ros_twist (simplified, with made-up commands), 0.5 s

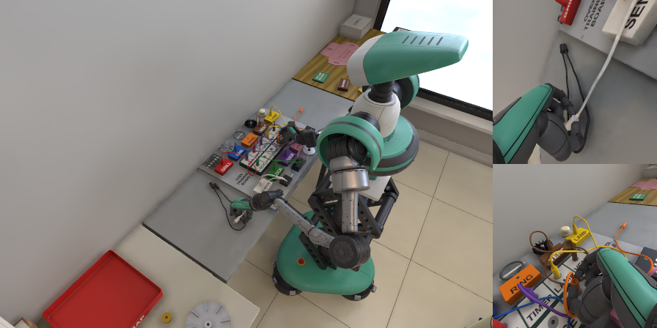R 407 -61 870, 65 28 -71, 40 -92 1, 2, tips 19 34 106, 18 58 109, 7 45 62, -10 43 55, -22 42 50. L 316 398 826, 6 42 -91, -99 16 1, 2, tips 17 -34 106, 18 -58 108, 7 -45 62, -10 -43 56, -22 -41 51. Base. Camera -98 951 1942, 37 -55 -75, -83 -56 0

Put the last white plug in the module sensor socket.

right_twist: {linear: {x: 0.001, y: 0.001, z: -0.003}, angular: {x: 0.00, y: 0.00, z: 0.00}}
right_gripper: {position: 0.000}
right_thumb: {thumb_x: 0.000, thumb_y: 0.000, thumb_z: 0.000}
right_index: {index_x: 0.000, index_y: 0.000, index_z: 0.000}
right_middle: {middle_x: 0.000, middle_y: 0.000, middle_z: 0.000}
right_ring: {ring_x: 0.000, ring_y: 0.000, ring_z: 0.000}
right_little: {little_x: 0.000, little_y: 0.000, little_z: 0.000}
left_twist: {linear: {x: 0.000, y: 0.000, z: 0.000}, angular: {x: 0.00, y: 0.00, z: 0.00}}
left_gripper: {position: 0.000}
left_thumb: {thumb_x: 0.000, thumb_y: 0.000, thumb_z: 0.000}
left_index: {index_x: 0.000, index_y: 0.000, index_z: 0.000}
left_middle: {middle_x: 0.000, middle_y: 0.000, middle_z: 0.000}
left_ring: {ring_x: 0.000, ring_y: 0.000, ring_z: 0.000}
left_little: {little_x: 0.000, little_y: 0.000, little_z: 0.000}
cmd_vel: {linear: {x: 0.000, y: 0.000}, angular: {z: 0.000}}
